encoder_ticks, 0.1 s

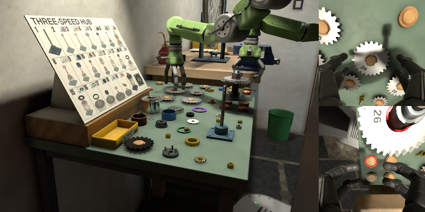R joints -27 -49 43 110 133 131 137, 253 -108 876, -1 0 -100, 92 38 -1, 43, tips 18 -29 131, 18 29 130, -18 29 130, -18 -29 131. L joints -13 -1 40 57 140 118 -58, 510 101 841, 0 0 -100, 86 -50 0, 106, tips 19 61 147, 18 -61 146, -18 -61 147, -18 61 146. Torso joints 786. Base. Camera -244 1046 1111, 64 -71 -30, -74 -67 1
1738,1489,2537,3297,3559,3538,3609,43,18,-29,131,18,29,130,-18,29,130,-18,-29,131,1904,2041,2498,2699,3641,3395,1393,106,19,61,147,18,-61,146,-18,-61,147,-18,61,146,786,0,0,2048

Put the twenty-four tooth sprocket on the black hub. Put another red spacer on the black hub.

1745,1524,2460,3284,3617,3439,3667,43,18,-29,131,18,29,130,-18,30,130,-18,-29,131,1903,2042,2497,2698,3641,3394,1394,107,19,62,146,18,-62,147,-18,-62,147,-18,61,146,786,0,0,2048
